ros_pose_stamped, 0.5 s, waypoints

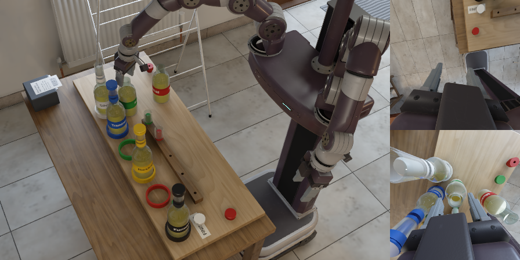R 523 -437 223, 9 -15 -98, -87 -50 0, 60. L 304 345 336, 19 -8 -98, -35 -94 1, 60. Base. Camera 986 795 1478, -35 -53 -77, -86 51 4
right_pose: {position: {x: 0.5228, y: -0.4369, z: 0.2226}, orientation: {x: 0.862, y: -0.499, z: 0.077, w: 0.042}}
right_gripper: {position: 0.0604}
left_pose: {position: {x: 0.3044, y: 0.3454, z: 0.3363}, orientation: {x: 0.979, y: -0.177, z: 0.100, w: 0.021}}
left_gripper: {position: 0.0600}
base: {forward: 0.0000, left: 0.0000, turn_left: 0.000}

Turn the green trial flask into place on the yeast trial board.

right_pose: {position: {x: 0.5231, y: -0.4379, z: 0.1975}, orientation: {x: 0.862, y: -0.499, z: 0.078, w: 0.042}}
left_pose: {position: {x: 0.3049, y: 0.3450, z: 0.3362}, orientation: {x: 0.979, y: -0.177, z: 0.100, w: 0.021}}
